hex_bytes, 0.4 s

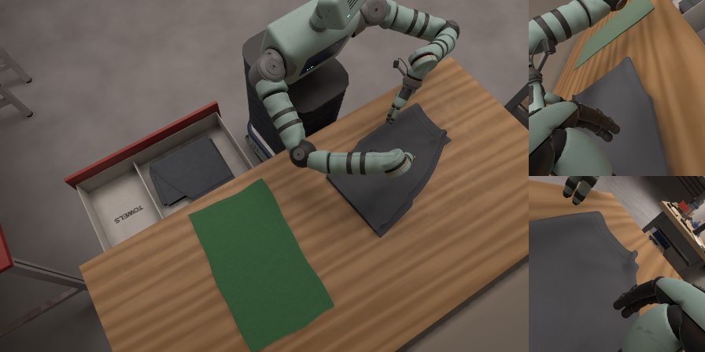R 426 1182 535, 0 100 0, 81 0 58, 70, tips 12 -2 105, 18 80 106, 3 81 105. L 430 1154 745, 0 100 0, 48 0 88, 70, tips 13 2 104, 17 -80 105, 4 -80 105. Base. Camera 1424, -3 92 40, 100 3 0

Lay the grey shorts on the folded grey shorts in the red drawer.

800800800800800800227800800800800800800800800800A636198517E9804AC2228800800800800800800800800800800800800
